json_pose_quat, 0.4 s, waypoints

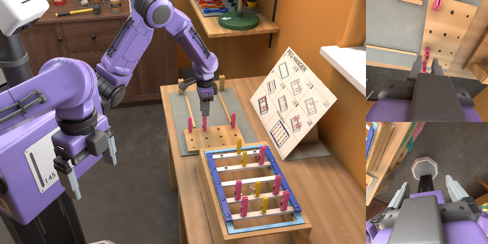R 345 -97 424, 0 0 -100, 0 -100 0, 94. L 245 584 122, 1 0 -100, 62 -79 0, 28. Base. Camera 752 -411 910, -42 68 -60, 86 51 -2
{"right": {"position": [0.345, -0.097, 0.424], "rotation": [0.000, 1.000, 0.000, 0.000], "gripper": 0.094}, "left": {"position": [0.245, 0.584, 0.122], "rotation": [0.001, -0.945, -0.327, -0.004], "gripper": 0.028}, "base": [0.000, 0.000, 0.000]}

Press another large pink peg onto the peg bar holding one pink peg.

{"left": {"position": [0.246, 0.583, 0.076]}}
